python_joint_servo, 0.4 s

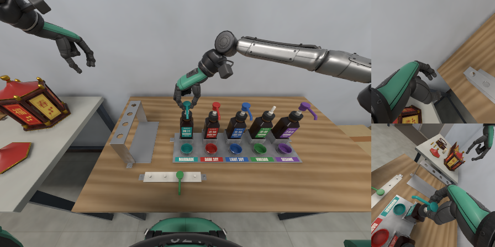R joints 104 35 -95 90 120 -59 -40, 493 -6 225, 0 0 -100, 2 100 0, 15, tips 15 31 124, 24 60 125, 7 62 125, -10 41 57, -21 41 52. L joints 126 65 -107 83 98 -65 6, 585 366 333, 0 -1 -100, -98 21 0, 39, tips 15 -20 125, 24 -74 125, 6 -74 125, -10 -40 66, -21 -39 60. Torso joints 267. Base. Head 0 41. Camera 128 0 520, 68 0 -73, 0 -100 0
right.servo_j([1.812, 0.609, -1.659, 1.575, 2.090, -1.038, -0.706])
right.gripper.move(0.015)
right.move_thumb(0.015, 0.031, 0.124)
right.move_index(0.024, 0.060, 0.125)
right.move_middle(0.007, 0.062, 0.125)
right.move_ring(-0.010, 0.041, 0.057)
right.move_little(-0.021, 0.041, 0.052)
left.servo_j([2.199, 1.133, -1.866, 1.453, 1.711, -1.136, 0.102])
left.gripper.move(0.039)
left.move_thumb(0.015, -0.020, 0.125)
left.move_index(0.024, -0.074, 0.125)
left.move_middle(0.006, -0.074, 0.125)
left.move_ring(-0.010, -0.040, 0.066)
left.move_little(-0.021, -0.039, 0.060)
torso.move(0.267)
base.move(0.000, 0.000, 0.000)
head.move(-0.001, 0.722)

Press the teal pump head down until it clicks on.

right.servo_j([1.817, 0.609, -1.657, 1.577, 2.090, -1.043, -0.702])
right.gripper.move(0.000)
right.move_thumb(0.017, 0.055, 0.115)
right.move_index(0.022, 0.049, 0.121)
right.move_middle(0.006, 0.049, 0.119)
right.move_ring(-0.011, 0.042, 0.057)
right.move_little(-0.021, 0.041, 0.051)
left.servo_j([2.200, 1.135, -1.866, 1.456, 1.710, -1.136, 0.103])
left.move_thumb(0.015, -0.020, 0.124)
left.move_middle(0.007, -0.074, 0.125)
